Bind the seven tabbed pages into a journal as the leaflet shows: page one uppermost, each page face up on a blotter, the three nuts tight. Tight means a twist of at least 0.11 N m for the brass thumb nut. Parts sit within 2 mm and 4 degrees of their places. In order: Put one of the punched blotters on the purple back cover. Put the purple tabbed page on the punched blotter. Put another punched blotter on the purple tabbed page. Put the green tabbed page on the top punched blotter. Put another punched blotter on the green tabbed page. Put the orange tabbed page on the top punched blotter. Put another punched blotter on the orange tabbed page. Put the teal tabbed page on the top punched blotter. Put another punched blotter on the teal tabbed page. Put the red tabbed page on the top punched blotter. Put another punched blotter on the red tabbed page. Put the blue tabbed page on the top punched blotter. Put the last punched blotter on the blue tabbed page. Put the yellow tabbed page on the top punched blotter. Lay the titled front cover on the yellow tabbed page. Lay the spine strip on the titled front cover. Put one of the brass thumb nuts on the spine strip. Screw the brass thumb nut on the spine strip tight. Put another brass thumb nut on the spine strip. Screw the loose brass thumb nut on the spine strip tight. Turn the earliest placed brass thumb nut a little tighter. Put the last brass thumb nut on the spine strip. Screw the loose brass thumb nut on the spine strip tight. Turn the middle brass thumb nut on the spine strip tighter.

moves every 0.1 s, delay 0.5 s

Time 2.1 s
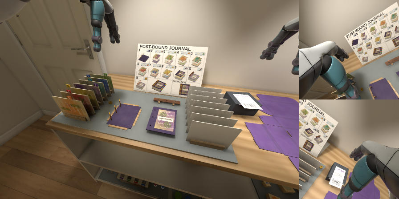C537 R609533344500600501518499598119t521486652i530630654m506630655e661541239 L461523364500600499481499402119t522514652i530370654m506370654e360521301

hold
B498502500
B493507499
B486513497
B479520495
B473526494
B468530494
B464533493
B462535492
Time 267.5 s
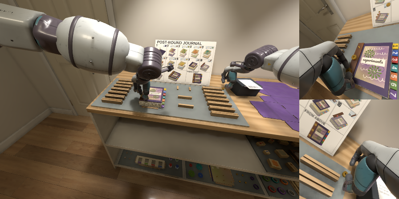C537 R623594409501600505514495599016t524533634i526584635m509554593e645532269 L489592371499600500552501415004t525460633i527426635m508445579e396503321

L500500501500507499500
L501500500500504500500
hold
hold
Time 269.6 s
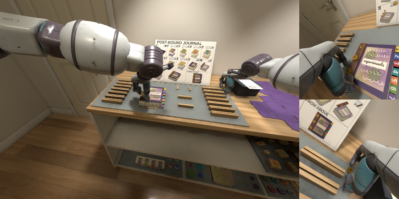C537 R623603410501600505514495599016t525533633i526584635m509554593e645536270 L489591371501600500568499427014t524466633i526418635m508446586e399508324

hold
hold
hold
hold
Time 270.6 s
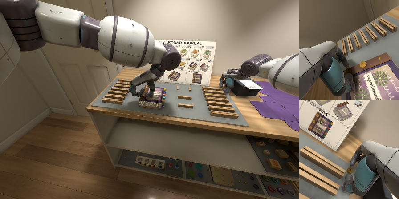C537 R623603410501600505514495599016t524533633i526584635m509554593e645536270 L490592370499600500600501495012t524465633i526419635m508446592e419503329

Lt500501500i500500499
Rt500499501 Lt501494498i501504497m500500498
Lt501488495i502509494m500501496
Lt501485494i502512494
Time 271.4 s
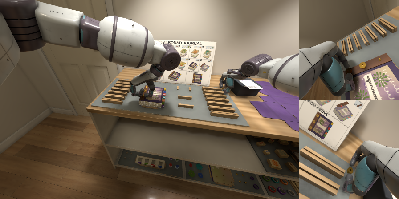C537 R623603410501600505514495599016t524533633i526584635m509554593e645536270 L490592371499600500600501495007t524463633i527426635m508446592e418503329

L499501500500511500500m500500496
Rt500498502 L499501501500512499500
L499501501500512499500m500500497
L500501501500512500500
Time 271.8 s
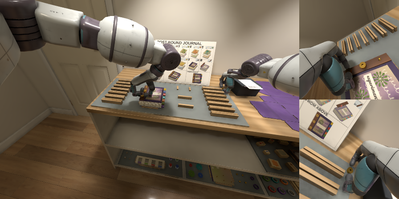C537 R623603410501600505514495599016t524533633i526584635m509554593e645536270 L490592371499600500600501495003t524460633i527427635m509446587e418503329

L500501501500512500500m500499498
L500501501500512500500e492495496
Rt500498501 L499501501500512500500m500498499
L499501501500512500500
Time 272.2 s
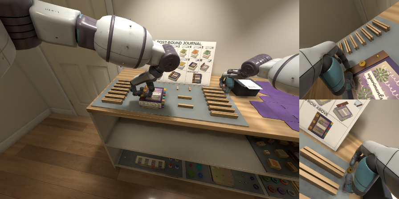C537 R623603410501600505514495599016t524533633i526584635m509554593e645537270 L489592371499600500598501482003t525460633i528427635m509446582e416502328

L499501501500512500500
Rt499498500 L499501501500511500500
L499501501500511500500
Rt499497500 L499501501500512500500
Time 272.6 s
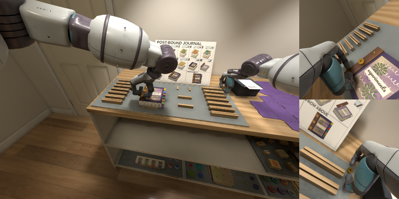C537 R623603410501600505514495599016t524533634i526584635m509554593e645536270 L489592371500600500594501465004t525460633i528427635m509445580e413501327

L499501501500512500500e490496495
L499501501500512499500
L500500500500512499500
Ri500499500 L500500501500512500500
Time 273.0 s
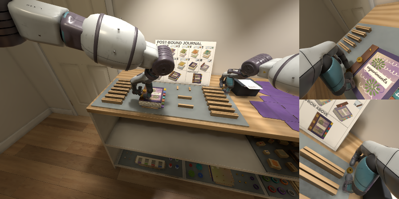C537 R623603410501600505514495599016t524533634i526584635m509554593e645536270 L489592371499600500586501449004t525460633i528427635m509444579e410500325

Rt500501500i500497499m500500498 L500501501500512500500e485513499
Rt501504499i501496498m500499496 L500500501500511500500e481516499
Rt501501500i500501500m500500501 L499501501500511500500
Rt500500501m500500502 L500501501500512500500
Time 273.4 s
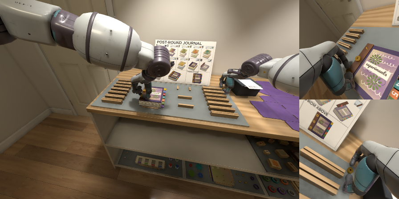C537 R623603410501600505514495599017t524532633i526584635m509554593e645536270 L489592371499600500576501435004t526460633i528427635m509444579e405499323

L500501501500512499500
L500501501500512499500
Rt500498501 L500501501500511500500
L500500501500500500500
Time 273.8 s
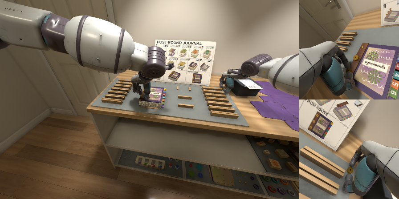C537 R623603410501600505514495599015t524533633i526581634m509554591e645536269 L489592371499600500564500423004t526460633i528427635m509444579e400503323

Rt500497501
hold
R500501500 Lt498486494i502514492
hold
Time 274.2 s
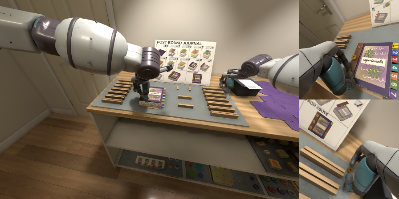C537 R623603410501600505514495599015t524534633i526584635m509554593e645537270 L488592372500600500550500413005t528461633i528427635m509444579e394504321

Lt498487494i502513493
Rt500503500i500496500 Lt499494498i501507497
Rt500504500i500495500 L500501500t501500500i500501500
Lt500501500i500499500
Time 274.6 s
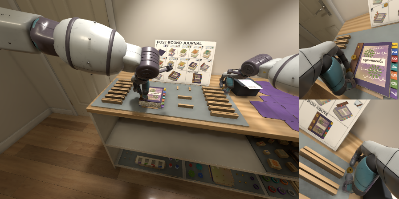C537 R623603410501600505514495599016t524533633i526584635m509554593e645536270 L488592372500600500550500414005t527461633i528427635m509444579e394505321

Rt500503500i501495500
Ri501495500 Lt499501500i500499500
Rt500502500i501495500 Lt500502500i500498500
Rt500502500i500495500 Lt499506500i499494500m500500501
Rt500503500i499500500 Lt498508500i498489499m500501506
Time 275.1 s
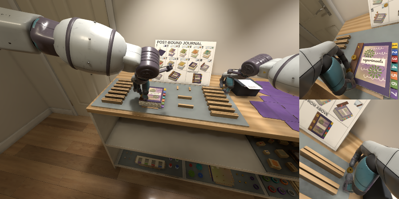C537 R623603410501600505514495599012t524535633i526580635m509554593e645536270 L488592372500600500550500414006t528461634i528427636m509444579e394505321

Rt500500499i500499499m500500499 Lt497505500i498492500m500500507
Rt501503498i501497498m500500496 Lt498501500m500500507
Rt500505498i501493497 Lt498498500m500500507
Ri501494498m500500496 Lm500501506
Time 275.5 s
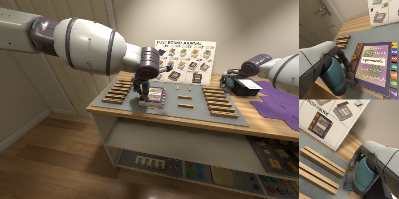C537 R623603410501600505514495599007t524537633i527575635m509554593e645536269 L488592372500600500550500414009t528463634i528425636m509444579e394505321

R500496500t500506499i501494498m500500496 Li500501500m500501505
R500489500i501494498m500500496 L500500500500501500500
R498478500t501507498m500500496 L500500500500502500500
R496467500i501493498m500500496 L500499500500503500500
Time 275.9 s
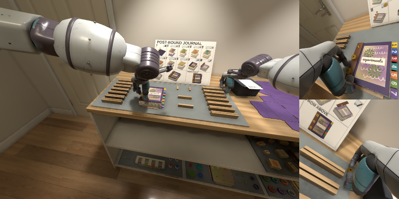C537 R623603410501600505514495599006t524538632i527574635m509554591e645537269 L488592372500600500550500413018t525469634i526416635m509445587e394505321

R489462499500501500500 L500499500500504500500
R479463498500502500500i501493497m500500496 L500500500500505500500
R466472496500503500500 L499499501500504500500
R455482495499504500500e492484508 L499496501
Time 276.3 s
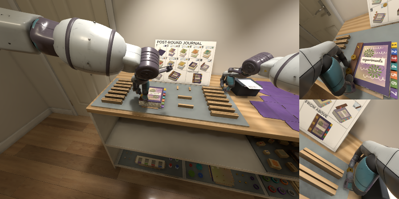C537 R623600410501600505514495599004t524539633i527573635m509554586e645536269 L488592372500600500549500413016t524468634i526417635m509446593e394505321

R446492494499505500500m500501498e489486512 L498491501500501500500e496494496
R441496494499506500500e486489516 L496486501500502500500e492497495
R439499493500507500500e483491518 L490482502500505500500e479508492
R437500493500506500500e480492522 L482483503500511500500
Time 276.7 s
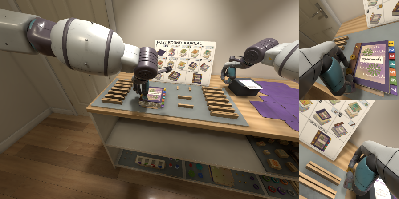C537 R616585409501600506516494599004t524539633i527573636m509555581e644530269 L489592372499600500544500410016t524468634i526417635m509446593e393505320

R437501494499506500500e478494523 L470484506500518499500
R437500494499506500500e474492525 L462484507500525499500e443516465
R438500493499506500500 L454486508500529499500e436532459
R437499493499506500500 L450489509500532499500e438533454
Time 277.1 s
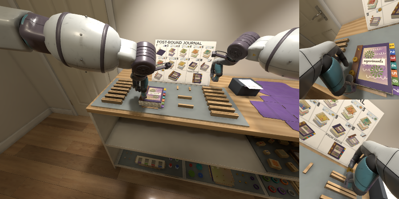C537 R594582406501600505523495597005t524539633i527573636m509555579e640525273 L487587372499600500541500409016t524468634i526417635m509446593e390504319

R439500493499506500500 L449490510500533499500e446525452
R441500493500506500500 L452489510500533499500
R445500494500505500500 L454490509500531499500
R446500494499505500500 L455490509500530499500
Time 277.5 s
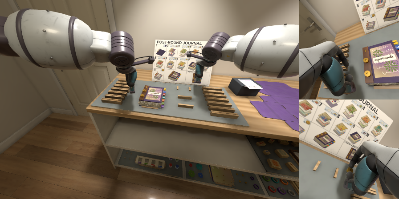C537 R568582403501600505532495594005t524539633i527573636m509556579e631522282 L475580375499600500513500401016t524468634i526417635m509446593e373509309

R445500494499505500500 L456491509499529499500
R442501494499506499500 L459492508499527499500
R441501494499506499500 L465492507499524499500e492504488
R443502494500506500500 L474494506500518499500
